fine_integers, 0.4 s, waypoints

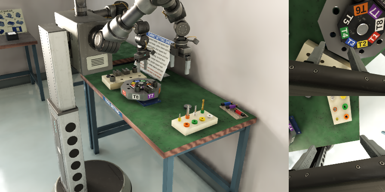R 384 -424 352, 0 0 -100, 0 -100 0, 110. L 479 84 160, 0 -1 -100, -96 -28 0, 58. Base. Camera -513 -1501 889, 48 75 -45, 84 -54 0
38397,-42429,35231,-31406,-2,4,11000,47884,8382,16048,25097,-18760,69,5807,0,0,0

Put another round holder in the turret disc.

38374,-42447,35241,-31416,3,-3,11000,53098,24070,15601,28019,-14082,43,5807,-4,0,4
